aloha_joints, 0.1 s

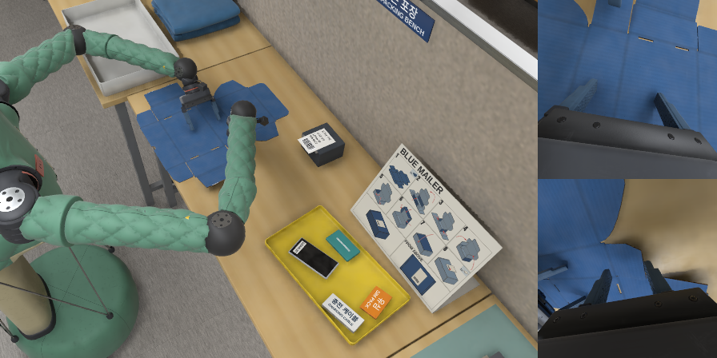R joints 91 39 -98 100 -82 69 -123, 791 -85 42, -1 27 -96, 3 -96 -27, 57. L joints 66 48 -72 108 -82 60 -38, 739 89 18, 1 -65 -76, -100 -1 0, 100. Torso joints 535. Base. Camera 285 -1200 1421, 30 53 -79, 87 -49 1
[1.144, 0.844, -1.258, 1.889, -1.431, 1.048, -0.665, 0.91, 1.595, 0.685, -1.708, 1.751, -1.432, 1.207, -2.142, 0.52, 0.535, 0.000, 0.000, 0.000]

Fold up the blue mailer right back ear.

[1.139, 0.838, -1.267, 1.886, -1.444, 1.045, -0.663, 0.91, 1.577, 0.704, -1.653, 1.758, -1.374, 1.162, -2.168, 0.51, 0.534, 0.000, 0.000, 0.000]
